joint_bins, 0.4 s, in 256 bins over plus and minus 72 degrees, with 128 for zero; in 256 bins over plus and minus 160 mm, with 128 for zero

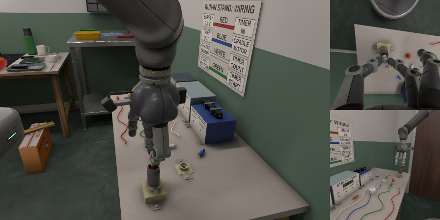R joints 13 17 17 114 -17 59 -121, 523 34 913, -3 7 -100, -31 95 8, 11, tips 0 -18 176, 30 94 176, 0 15 178, -30 95 176. Torso joints 672. Camera 541 -381 1221, 1 90 -44, 100 -1 2

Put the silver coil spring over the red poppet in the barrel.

128 131 128 129 129 123 130 0 128 128 128 128 128 128 128 128 128 128 128 128 128
